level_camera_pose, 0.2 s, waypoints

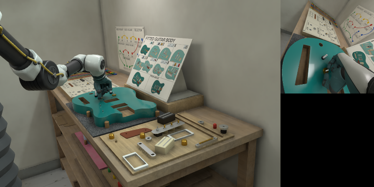R -219 381 1180, 0 100 0, 3 0 100, 6, tips 17 32 107, 18 62 108, 7 45 75, -10 41 67, -21 40 60. Base. Camera 1272, -2 30 95, 100 7 0
R445595545500600500503500600006t500500500i500500500m500500500r500500500l500500500 B500500500

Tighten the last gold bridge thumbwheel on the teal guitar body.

R445596545500600500503500600011t502496499i499504500r500500499
